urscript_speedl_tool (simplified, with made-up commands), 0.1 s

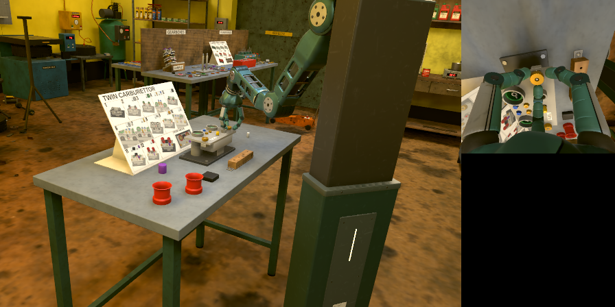R 24 434 1509, 0 100 0, 38 0 -93, 30, tips 0 -24 152, 20 12 153, -20 12 152. Base. Camera 545, 2 35 94, 100 -7 0

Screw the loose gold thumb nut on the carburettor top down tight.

speedl(in_tool([0.000, 0.000, 0.000, 0.00, 0.00, 0.00]), a=5)
rq_move(214)
set_thumb([0.000, 0.032, 0.000])
set_index([-0.030, -0.020, 0.000])
set_middle([0.035, -0.016, 0.001])
set_base([0.000, 0.000, 0.00])
